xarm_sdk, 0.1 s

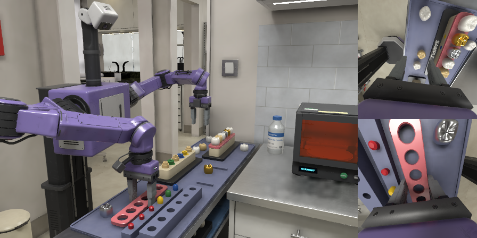R 379 -301 26, 0 0 -100, -99 15 0, 54. L 428 289 138, 0 0 -100, 98 -18 0, 55. Base. Camera 716 -1052 445, -28 94 -21, 96 28 -1
right.set_servo_cartesian([379.1, -301.5, 25.8, 179.9, -0.1, -98.8])
right.set_gripper_position(484)
left.set_servo_cartesian([427.8, 289.2, 138.2, 180.0, 0.1, 79.6])
left.set_gripper_position(497)
base.move(0.0, 0.0, 0.0)

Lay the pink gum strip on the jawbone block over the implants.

right.set_servo_cartesian([379.4, -289.8, 60.7, 179.9, -0.1, -98.8])
right.set_gripper_position(430)
left.set_servo_cartesian([427.6, 289.5, 138.2, 180.0, 0.1, 79.6])
